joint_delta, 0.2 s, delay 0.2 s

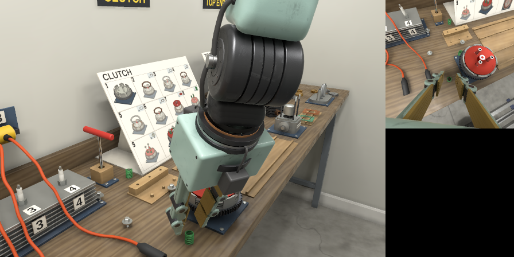R joints -4 41 129 -129 18 -18, 738 -28 884, 37 -21 -91, -50 -86 0, 40. Torso joints 156. Camera 481 374 1250, 50 -79 -36, -84 -54 2

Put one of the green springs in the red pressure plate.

R501517500461511540492
